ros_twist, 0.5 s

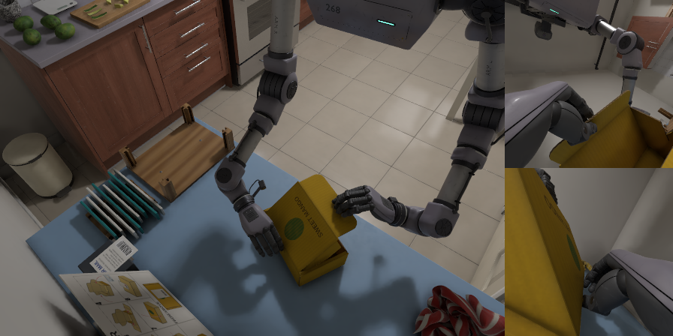R 419 7 64, 15 62 -77, 39 68 62, 13, tips 15 33 125, 22 61 125, 5 60 126, -12 61 121, -31 62 110. L 272 107 181, 59 -76 -27, 2 35 -94, 0, tips 16 -40 123, 21 -54 126, 5 -50 124, -11 -48 121, -28 -49 110. Base. Camera 781 255 963, -48 -41 -78, -59 80 -6

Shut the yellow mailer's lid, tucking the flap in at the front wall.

right_twist: {linear: {x: 0.000, y: 0.000, z: 0.000}, angular: {x: 0.00, y: 0.00, z: 0.00}}
right_gripper: {position: 0.013}
right_thumb: {thumb_x: 0.000, thumb_y: 0.000, thumb_z: 0.000}
right_index: {index_x: 0.000, index_y: 0.000, index_z: 0.000}
right_middle: {middle_x: 0.000, middle_y: 0.000, middle_z: 0.000}
right_ring: {ring_x: 0.000, ring_y: 0.000, ring_z: 0.000}
right_little: {little_x: 0.000, little_y: 0.000, little_z: 0.000}
left_twist: {linear: {x: 0.052, y: -0.028, z: 0.010}, angular: {x: -0.15, y: -0.27, z: 0.00}}
left_gripper: {position: 0.000}
left_thumb: {thumb_x: 0.000, thumb_y: 0.000, thumb_z: 0.000}
left_index: {index_x: 0.000, index_y: 0.000, index_z: 0.000}
left_middle: {middle_x: 0.000, middle_y: 0.000, middle_z: 0.000}
left_ring: {ring_x: 0.000, ring_y: 0.000, ring_z: 0.000}
left_little: {little_x: 0.000, little_y: 0.000, little_z: 0.000}
cmd_vel: {linear: {x: 0.000, y: 0.000}, angular: {z: 0.000}}
